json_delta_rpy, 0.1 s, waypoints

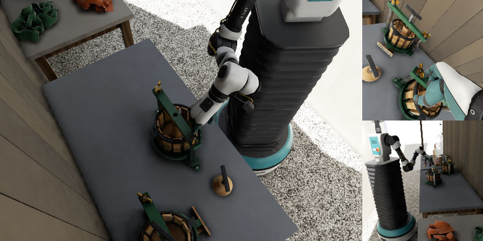R 393 -397 237, -3 -3 -100, 60 -80 1, 35, tips 15 13 125, 14 83 125, 6 44 74, -10 40 66, -21 39 59. Base. Camera 847 -473 1104, -48 0 -87, 2 100 -1

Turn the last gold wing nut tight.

{"arm": {"position": {"x": -0.1, "y": 0.1, "z": -0.1}, "rotation": {"roll": 0.5, "pitch": -0.1, "yaw": 0.9}, "grip": 0.20, "thumb": {"thumb_x": 0.3, "thumb_y": 0.3, "thumb_z": -0.1}, "index": {"index_x": 5.0, "index_y": -29.0, "index_z": -5.0}, "middle": {"middle_x": 0.2, "middle_y": 0.4, "middle_z": -0.8}, "ring": {"ring_x": 0.0, "ring_y": 0.0, "ring_z": 0.1}, "little": {"little_x": 0.2, "little_y": -0.6, "little_z": -0.2}}, "base": {"forward": 0.0, "left": -0.1, "turn_left": 0.0}}
